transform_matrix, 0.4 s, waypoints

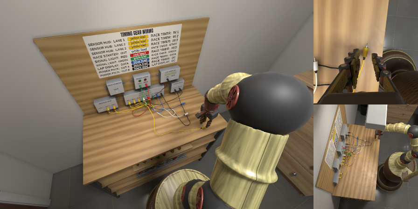R 361 -317 72, 2 -18 -98, -99 -12 0, 28. Base. Head -22 48. Camera 47 160 779, 62 -25 -74, -37 -93 0
matrix: 0.121 -0.992 0.021 0.361 -0.977 -0.122 -0.177 -0.317 0.178 0.001 -0.984 0.072; gripper: 0.028
base: 0.000 0.000 0.000
head: -0.378 0.835

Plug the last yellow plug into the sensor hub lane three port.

matrix: -0.111 -0.994 -0.012 0.367 -0.979 0.111 -0.172 -0.307 0.172 -0.008 -0.985 0.045; gripper: 0.022
head: -0.376 0.835
